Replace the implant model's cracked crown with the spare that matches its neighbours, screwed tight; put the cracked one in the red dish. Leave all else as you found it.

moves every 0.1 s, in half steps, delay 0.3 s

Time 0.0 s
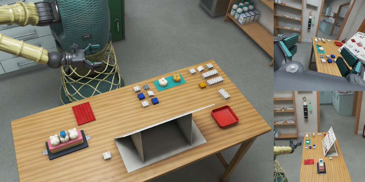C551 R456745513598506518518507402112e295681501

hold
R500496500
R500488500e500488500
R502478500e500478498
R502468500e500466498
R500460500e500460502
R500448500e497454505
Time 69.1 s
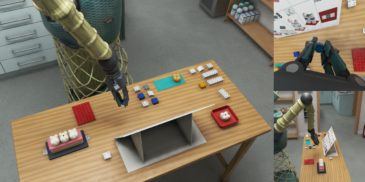C551 R484758451525594477404527505022e418598450

R396498429500490516500e528464544
R393498432502488517500e551472544
R391498434506486518500
R390498438510484517500
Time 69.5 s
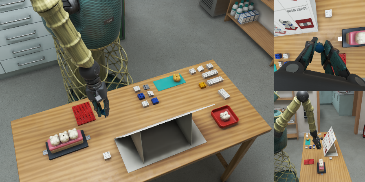C551 R461758436518596479402518498022e413590457

R391498442512482517500
R395498449515482516500
R401498457517482515500e568526492
R425502469516486512500e547528485
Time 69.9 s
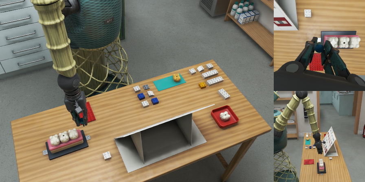C551 R438758423509599487401508488022e423586464

R455508481510492509500e529524482
R480508489
R493502494500498502500
hold
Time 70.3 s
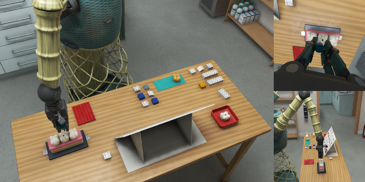C551 R419759416501600500403501477022e436592462

hold
R502500500
R502504499
R502506499500500502500
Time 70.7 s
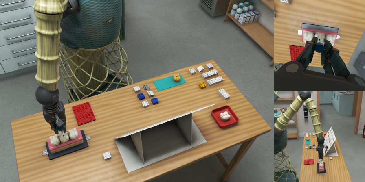C551 R418760415501600500403500476022e436592461

R500508498
R500508498
R500508498
R502508499
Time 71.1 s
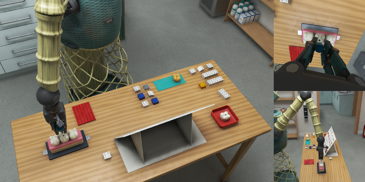C551 R418761415500600500403500476022e437593461

R502508499
R502510500
R500510502
R500510502
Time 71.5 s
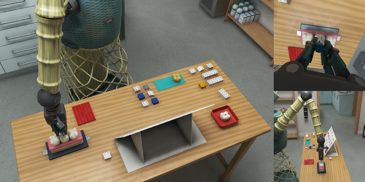C551 R418763414500600500403500476022e437594459

R500510500
R502510500
R502510500
R500510502
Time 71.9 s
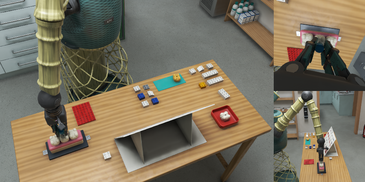C551 R418765414500600500403500476022e436596457

R500510502
R500510502
R500508500
R500508500
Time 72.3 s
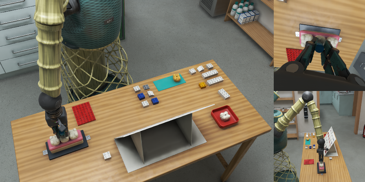C551 R418767414500600500403500476022e436597455

R500510500
R500510500
R500498500
hold
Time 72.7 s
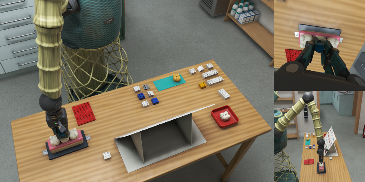C551 R418770414500600500403500476022e435599453

hold
hold
hold
hold
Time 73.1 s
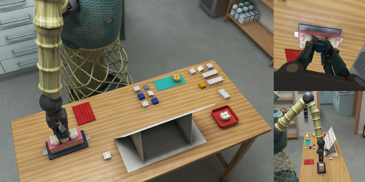C551 R418770415500600500403500476022e434599453

R500500500500546500506
R500500498500592500500
R502500499500610500500e579522513
R502500499500612502500e586528517
R500500500500614502500
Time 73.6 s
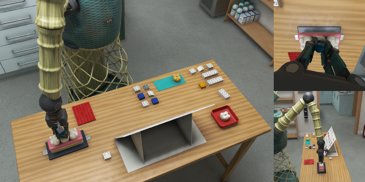C551 R418770415500600500400500499022e437600453

R502500500500612502500e594540519
R502500499500612502500e590542518
R502500499500612502500e584544519
R502500499500612502500
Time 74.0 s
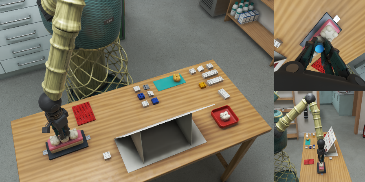C551 R418770414501600500432500573022e454605456

R502500499500612502500e569544519
R502500499500610502500
R502500499500608502500e550538514
R502500499500608502500
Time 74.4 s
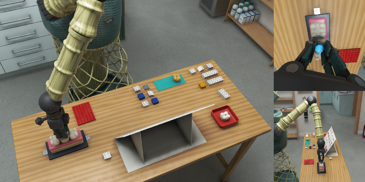C551 R418770414501600500509500600022e471614460

R502500499500606500500
R502500499500606500500e529528507
R502500499500608502500
R502500499500606502500
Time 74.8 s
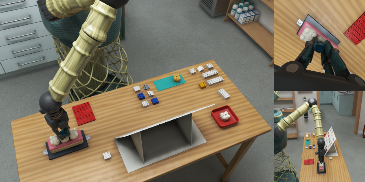C551 R418770414500600500578500563022e482622463

R502500499498606501500e523522508
R502500499498606500500
R502500499498608500500
R502500499500560500512
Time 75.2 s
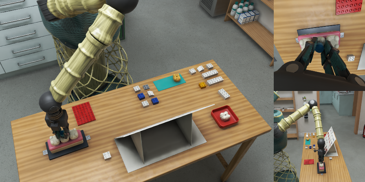C551 R418770414500600501599500489022e488628465

R502500499500474500500
R502500500500416500500e452450486
R500500502500396500500e436436482
R500498500500394498500
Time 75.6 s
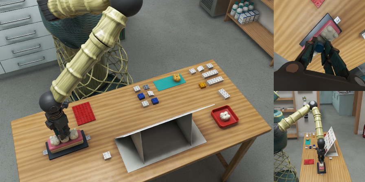C551 R419770414500600500580500440029e492632466

R500498500500394500500
R502498500500392500500e459466490
R500500502500392500500
R498498501500394498500
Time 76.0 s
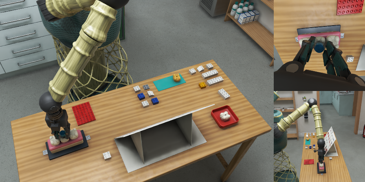C551 R419770414500600500599500512035e482623463

R500498500502398500500e467478490
R502498500500404500500
R501500502500400500500
R498500501500394500500e437466487
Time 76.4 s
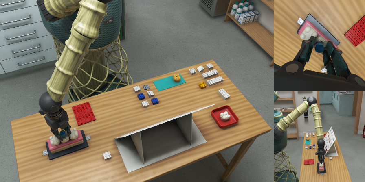C551 R418770414500600500553500585035e472614460

R498500500500390500500
R500498500500390498500e418464482
R502498500502390499500e414464481
R500498500500390500500
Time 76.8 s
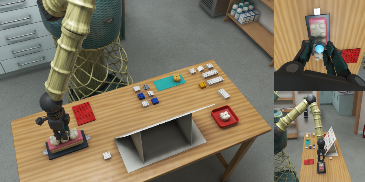C551 R418770414500600500488500599035e463609458

R500500500500390500500
R501500502500390500500e425482488
R501500502500388500500
R500498500500390498500
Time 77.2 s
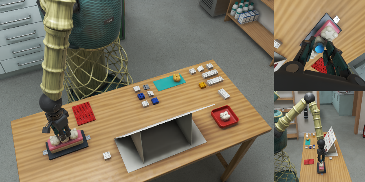C551 R418770414500600500413500549035e441601453

R500498500502390499500
R500500500500392500500e445494490
R500500502500394500500
R500498502500396500500
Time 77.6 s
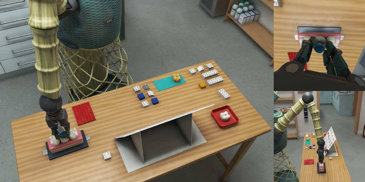C551 R419770414500600500402500478035e430599452

R500498500500400500500
R502500500500400500500
R502500500502400500500
R500500502502400500500
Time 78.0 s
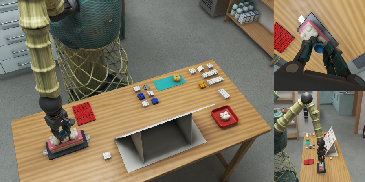C551 R418770414500600500447500415035e421598450

R500500502500426500483e506500501
R500498500500504500500
R500498500500576500500
R502498499498608500500
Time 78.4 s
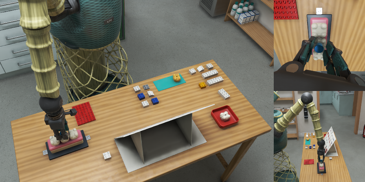C551 R419770414500600500517500401035e421598450

R500498498498614500500
R500498498500614502500
R500498498500612502500
R502498499500612502500
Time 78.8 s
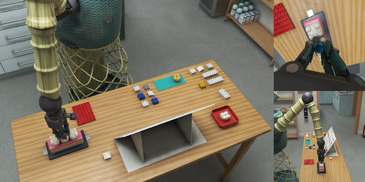C551 R418770415501600500465500406022e428598451

R500498500500614502500e590526518
R500498500500614502500
R502498500499612504500e596538522
R502498500499612504500
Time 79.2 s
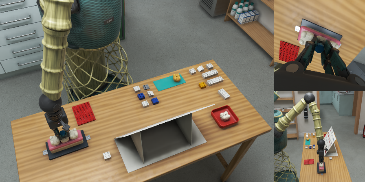C551 R418770414501600500407501463022e443602454

R502498499500612502500
R502498499500612502500e580544520
R502498499500610502500
R502498499500608502500
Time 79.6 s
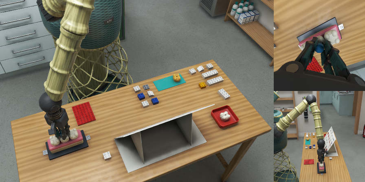C551 R418770414501600500410500545022e462609458

R502498499500606502500e551536517
R502498499500606502500
R502498499500606502500
R502498499500606502500e534528511
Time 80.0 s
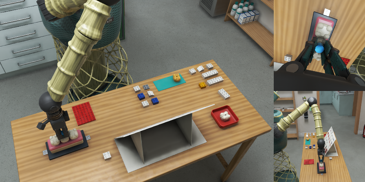C551 R418770414500600500471500596022e476618461

R502498499500606502500
R502498499498604500500
R502498499498606500500
R502498499500606502500
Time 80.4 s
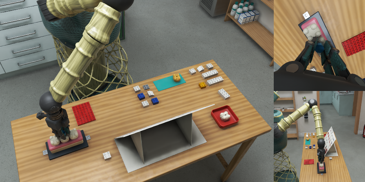C551 R418771414500600501548500588022e485625464

R502498499500606502500
R502498499498604501500
R502498499498606501500
R502498499500604500500
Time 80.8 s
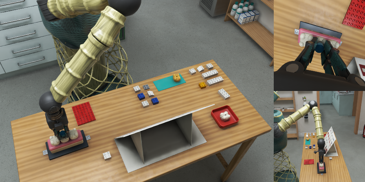C551 R418771414500600501596500528022e491631465

R502498499500602500500e507510504
R502498499500584500500
R502498499500544500500
hold
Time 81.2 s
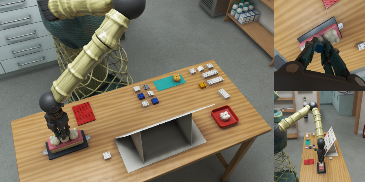C551 R418771414500600500588500452022e494635467

hold
R500500500500500500500
hold
hold
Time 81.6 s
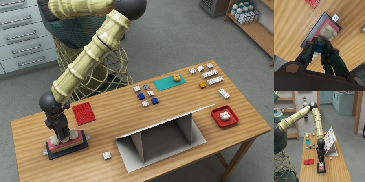C551 R418771414500600500570500428022e495637467

hold
R500500500500500500500
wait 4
R500500500500458500513e462456486
R500498500500420500500
R500498500500402500500e463458491
R501498502500398500500
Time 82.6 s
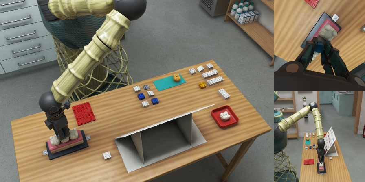C551 R418771414500600500572500430022e495637467

R502498500500396498500
R500500500500394500500
R500500500500394500500
R500500502500394500500e466470489
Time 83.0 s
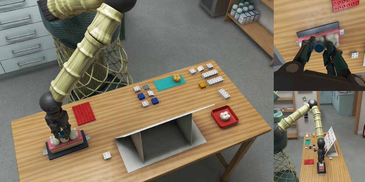C551 R419770414500600500600500496035e487627464

R500498502500394500500
R500498502502394500500e456466487
R500498500502396500500
R500498500500402498500e465476491
